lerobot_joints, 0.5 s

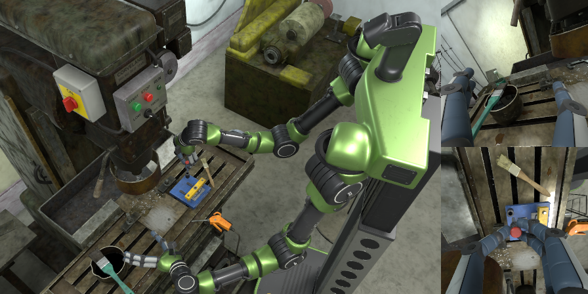R joints -30 30 83 -25 -84 -141, 622 38 124, -4 1 -100, -97 23 4, 7, tips 0 -13 145, 12 12 146, -12 9 146. L joints 45 7 88 73 -90 -15, 602 434 153, 99 -12 0, -11 -89 -44, 126, tips 0 75 145, 12 -74 147, -12 -74 147. Torso joints 767. Base. Camera 147 871 1355, 24 -60 -77, -93 -38 1
{"right_j1.pos": -29.6, "right_j2.pos": 29.8, "right_j3.pos": 83.1, "right_j4.pos": -24.7, "right_j5.pos": -83.6, "right_j6.pos": -140.7, "right_grip.pos": 5, "right_thumb_x.pos": 0.0, "right_thumb_y.pos": -13.5, "right_thumb_z.pos": 144.5, "right_index_x.pos": 11.5, "right_index_y.pos": 11.9, "right_index_z.pos": 146.4, "right_middle_x.pos": -11.5, "right_middle_y.pos": 9.1, "right_middle_z.pos": 146.3, "left_j1.pos": 44.6, "left_j2.pos": 7.1, "left_j3.pos": 88.4, "left_j4.pos": 73.3, "left_j5.pos": -89.9, "left_j6.pos": -15.0, "left_grip.pos": 100, "left_thumb_x.pos": 0.0, "left_thumb_y.pos": 75.3, "left_thumb_z.pos": 145.3, "left_index_x.pos": 11.5, "left_index_y.pos": -74.1, "left_index_z.pos": 146.5, "left_middle_x.pos": -11.5, "left_middle_y.pos": -74.1, "left_middle_z.pos": 146.5, "t1.pos": 767.4, "forward.pos": 0.0, "left.pos": 0.0, "turn_left.pos": 0.0}

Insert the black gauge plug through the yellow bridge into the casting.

{"right_j1.pos": -36.5, "right_j2.pos": 25.1, "right_j3.pos": 91.0, "right_j4.pos": -27.8, "right_j5.pos": -89.4, "right_j6.pos": -136.4, "right_grip.pos": 0, "right_thumb_x.pos": 0.0, "right_thumb_y.pos": -1.2, "right_thumb_z.pos": 139.6, "right_index_x.pos": 11.5, "right_index_y.pos": 0.1, "right_index_z.pos": 141.6, "right_middle_x.pos": -11.5, "right_middle_y.pos": -0.6, "right_middle_z.pos": 142.3, "left_j1.pos": 44.5, "left_j2.pos": 7.1, "left_j3.pos": 88.3, "left_j4.pos": 73.3, "left_j5.pos": -89.8, "left_j6.pos": -15.0, "left_grip.pos": 100, "left_thumb_x.pos": 0.0, "left_thumb_y.pos": 75.7, "left_thumb_z.pos": 145.1, "left_index_x.pos": 11.5, "left_index_y.pos": -74.1, "left_index_z.pos": 146.5, "left_middle_x.pos": -11.5, "left_middle_y.pos": -74.1, "left_middle_z.pos": 146.5, "t1.pos": 767.4, "forward.pos": 0.1, "left.pos": 0.0, "turn_left.pos": 0.0}
